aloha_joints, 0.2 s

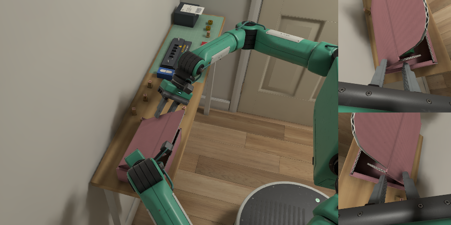R joints 79 31 -75 100 -102 60 -55, 649 11 125, 32 58 -75, 74 35 58, 32. L joints 64 54 -52 101 -88 69 -84, 650 230 130, 32 -58 -75, -72 36 -59, 30. Torso joints 496. Base. Camera 412 739 975, 19 -65 -74, -96 -28 0
[1.115, 0.941, -0.915, 1.770, -1.535, 1.205, -1.464, 0.28, 1.383, 0.536, -1.304, 1.743, -1.786, 1.043, -0.956, 0.29, 0.496, 0.000, 0.000, 0.000]

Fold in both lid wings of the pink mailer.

[1.049, 0.991, -0.902, 1.850, -1.605, 1.081, -1.495, 0.25, 1.356, 0.566, -1.331, 1.824, -1.943, 0.981, -0.912, 0.26, 0.496, 0.000, 0.000, 0.000]
